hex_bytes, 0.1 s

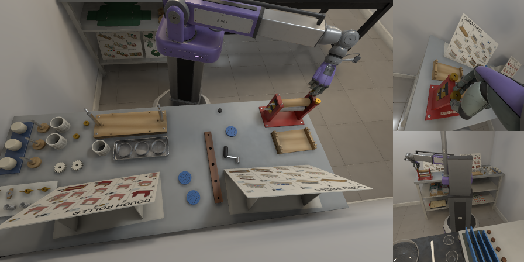R 608 670 549, 1 100 0, -41 1 -91, 16, tips 15 30 121, 24 62 122, 7 61 122, -8 28 66, -17 31 57. Base. Camera 1705, 6 90 43, 100 -7 0

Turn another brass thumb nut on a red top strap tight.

7F9801801800806993FC38017EC80C800800800800800800800800800800800800800800800
